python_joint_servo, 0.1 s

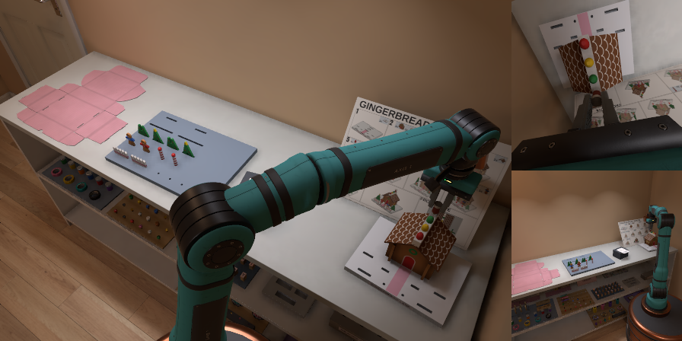R joints 52 6 90 0 84 -28, 467 -516 189, 1 0 -100, 40 91 0, 18. Camera -227 -277 959, 66 21 -72, 25 -97 -5
arm.servo_j([0.906, 0.097, 1.578, 0.006, 1.461, -0.490])
arm.gripper.move(0.018)

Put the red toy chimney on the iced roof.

arm.servo_j([0.906, 0.097, 1.591, 0.006, 1.448, -0.491])
arm.gripper.move(0.000)
